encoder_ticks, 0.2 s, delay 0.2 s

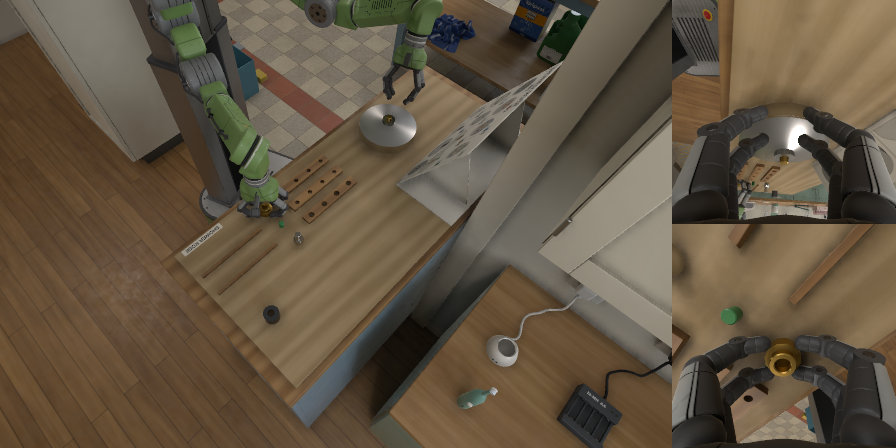R joints 37 -37 80 61 134 129 -108, 358 -403 890, 0 0 -100, -91 -42 0, 23, tips 19 -20 131, 18 19 131, -18 15 131, -18 -18 131. L joints -1 8 45 60 148 143 -47, 556 94 952, 0 -38 -92, 100 0 0, 38, tips 18 29 147, 18 -26 147, -18 -26 147, -18 25 147. Torso joints 755. Base. Camera 747 -858 1835, -18 46 -87, 92 40 2
2466,1623,2955,2740,3569,3518,816,23,19,-20,131,18,19,131,-18,15,131,-18,-18,131,2038,2139,2559,2725,3730,3676,1517,38,18,29,147,18,-26,147,-18,-26,147,-18,25,147,755,0,0,2048

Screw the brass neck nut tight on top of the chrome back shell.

2465,1616,2973,2739,3557,3536,805,7,19,-10,125,18,2,123,-18,2,123,-18,-2,123,2045,2141,2507,2743,3801,3610,1552,23,18,22,146,18,-20,146,-18,-19,146,-18,19,146,755,0,0,2048
